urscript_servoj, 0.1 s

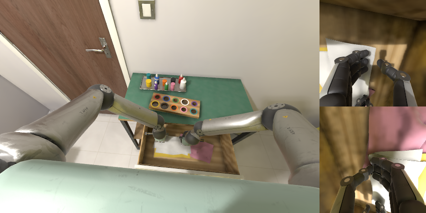R joints 64 28 -125 96 -33 -43 -33, 428 -149 650, 31 0 -95, -95 0 -31, 0, tips 0 -8 144, 23 5 145, 0 9 147, -23 5 145. L joints 66 7 -127 85 -42 -37 -15, 442 27 653, 31 -1 -95, 95 0 31, 21, tips 0 20 145, 23 -19 146, 0 -18 146, -23 -19 146. Torso joints 777. Base. Head 5 56. Camera 126 5 1491, 55 5 -83, 9 -100 0
servoj([1.1174, 0.4964, -2.1802, 1.6710, -0.5780, -0.7433, -0.5741]) # right
rq_move(255) # right
set_thumb([0.000, -0.008, 0.144]) # right
set_index([0.023, 0.005, 0.145]) # right
set_middle([0.000, 0.009, 0.147]) # right
set_ring([-0.023, 0.005, 0.145]) # right
servoj([1.1599, 0.1275, -2.2186, 1.4794, -0.7418, -0.6508, -0.2631]) # left
rq_move(214) # left
set_thumb([0.000, 0.020, 0.145]) # left
set_index([0.023, -0.019, 0.146]) # left
set_middle([0.000, -0.018, 0.146]) # left
set_ring([-0.023, -0.019, 0.146]) # left
set_torso([0.777])
set_base([0.000, 0.000, 0.0000])
set_head([0.0884, 0.9768])

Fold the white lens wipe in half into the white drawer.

set_thumb([0.000, -0.003, 0.142]) # right
set_middle([0.000, 0.005, 0.145]) # right
set_ring([-0.023, 0.004, 0.145]) # right
servoj([1.1592, 0.1256, -2.2204, 1.4796, -0.7399, -0.6601, -0.2620]) # left
rq_move(212) # left
set_index([0.023, -0.018, 0.146]) # left
set_base([0.000, 0.000, 0.0003])
